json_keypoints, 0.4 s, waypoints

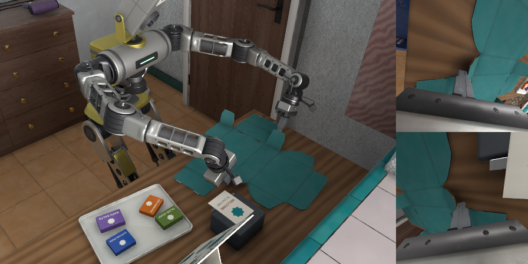R 589 -137 36, 1 43 -90, -2 -90 -43, 0. L 598 215 38, 0 -44 -90, -2 -90 44, 0. Base. Camera 1043 -920 928, -47 64 -61, 79 61 3
{"right": {"points": [587.9, -188.6, 144.2, 589.3, -127.5, 40.4, 588.9, -145.5, 31.7]}, "left": {"points": [598.4, 267.4, 145.4, 597.8, 205.7, 42.0, 598.2, 223.7, 33.2]}, "base": [0.0, 0.0, 0.000]}

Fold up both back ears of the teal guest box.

{"right": {"points": [588.4, -191.8, 142.9, 589.5, -112.2, 52.5, 589.1, -128.6, 40.3]}, "left": {"points": [599.2, 269.7, 144.0, 597.8, 190.1, 53.7, 598.2, 206.5, 41.5]}, "base": [-0.1, 0.0, 0.000]}
